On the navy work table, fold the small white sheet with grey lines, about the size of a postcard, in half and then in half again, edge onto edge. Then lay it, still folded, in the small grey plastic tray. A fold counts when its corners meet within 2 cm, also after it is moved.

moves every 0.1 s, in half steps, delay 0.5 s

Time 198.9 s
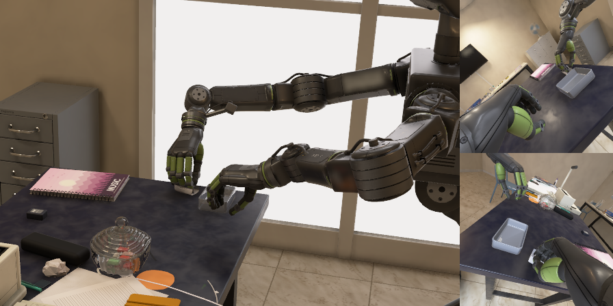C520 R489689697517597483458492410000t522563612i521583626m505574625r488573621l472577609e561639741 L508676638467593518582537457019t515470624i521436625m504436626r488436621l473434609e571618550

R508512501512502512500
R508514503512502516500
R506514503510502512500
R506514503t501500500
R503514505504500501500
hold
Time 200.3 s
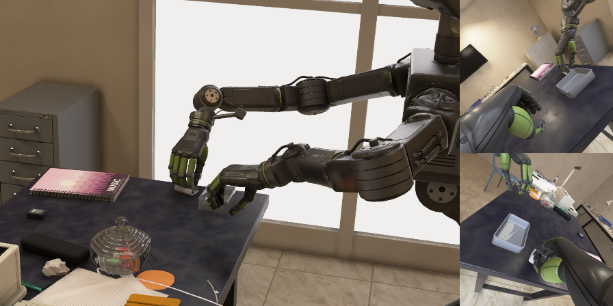C520 R489689697507599489458493410000t523565611i521582626m505573625r488574621l472577609e564643749 L509675638467593518582537457019t515470624i521436625m504436626r488436621l473434609e571618550

hold
Rt497484510i500507500
hold
hold
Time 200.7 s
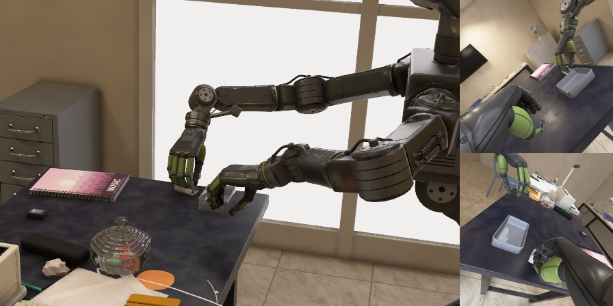C520 R489689697511599487458493410000t523564612i521582626m505573625r488574621l472577609e563642746 L509675638467593518582537457019t515470624i521436625m504436626r488436621l473434609e571618550

Rt499494503
hold
hold
hold
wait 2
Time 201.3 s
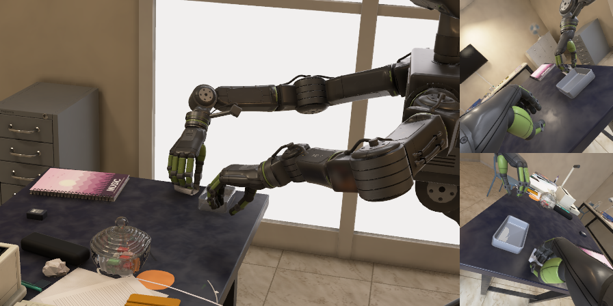C520 R489689697511599487458493410014t520549621i520583626m505574625r488574621l472577609e563642746 L509675638467593518582537457019t515470624i521436625m504436626r488436621l473434609e571618550

R501510504501500492500
R499510506495500481500
R499510504493500479500
R504510503
R506512503506500503500r500502501
R510514504512500516500
R512514504513502518500
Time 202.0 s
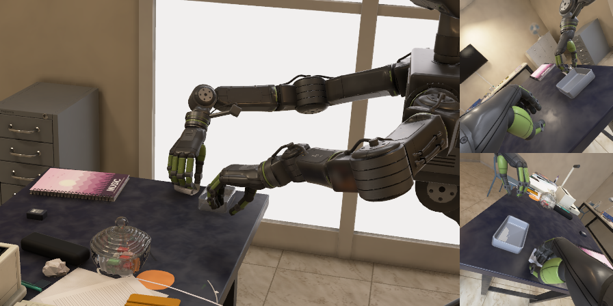C520 R489689697514598486458493410015t520549622i520584626m505574625r488574621l472577609e561640741 L509675638467593518582537457019t515470624i521436625m504436626r488436621l473434609e571618550

R510512504509502509500r500501500
hold
hold
hold
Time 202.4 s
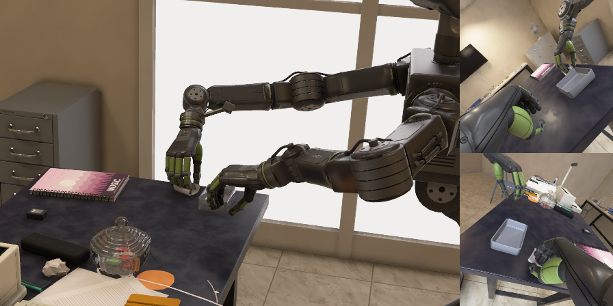C520 R488689697517597485458493410015t520549622i521586626m505574625r488573621l472577609e561640743 L508676638467593518582537457019t515470624i521436625m504436626r488436621l473434609e570618550

hold
R503512505496500497500
R503516509484500498500
R504516511476498496500
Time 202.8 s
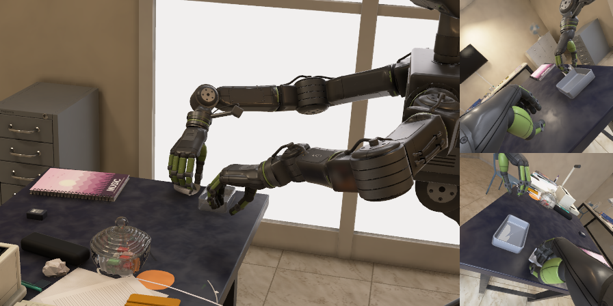C520 R489689697509599488457493410016t520549622i521586626m505574625r488574621l472577609e563643747 L509675638467593518582537457019t515470624i521436625m504436626r488436621l473434609e571618550

R504516511474498496500
R505514509480498497500
hold
hold
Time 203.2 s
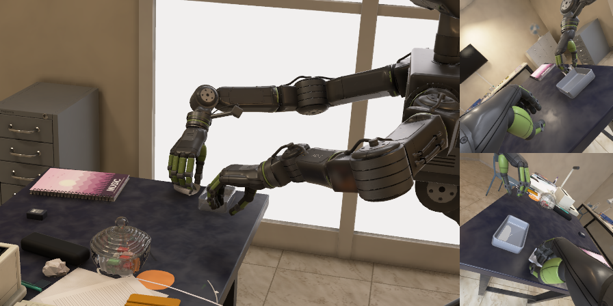C520 R489689697509598483458488410016t520549622i521586626m505574625r488574621l472577609e564644747 L508676638467593518582537457019t515470624i521436625m504436626r488436621l473434609e571618550

R504510503t499499499
Rt498499499
hold
Rt500500501
